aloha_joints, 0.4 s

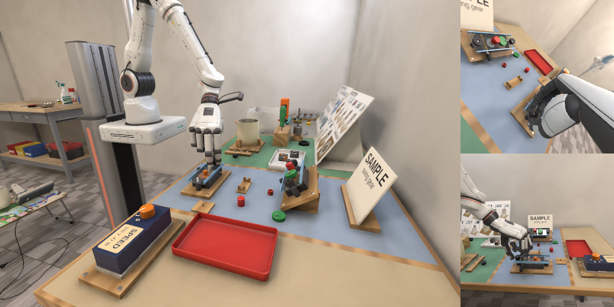R joints 6 15 134 -79 43 116, 489 -160 67, -1 0 -100, 27 -96 0, 25, tips 21 42 177, 34 89 178, 9 89 178, -14 57 94, -30 55 84. Torso joints 559. Base. Camera 775 -805 340, -31 89 -34, 95 32 -3
[0.098, 0.270, 2.333, -1.383, 0.758, 2.019, 0.19, 0.021, 0.042, 0.177, 0.034, 0.089, 0.178, 0.009, 0.089, 0.178, -0.014, 0.057, 0.094, -0.030, 0.055, 0.084, 0.559, 0.000, 0.000, 0.000]

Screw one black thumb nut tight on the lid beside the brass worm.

[0.101, 0.263, 2.354, -1.429, 0.725, 2.051, 0.09, 0.021, 0.048, 0.176, 0.034, 0.085, 0.178, 0.009, 0.081, 0.178, -0.014, 0.057, 0.093, -0.030, 0.055, 0.084, 0.559, 0.000, 0.000, 0.000]
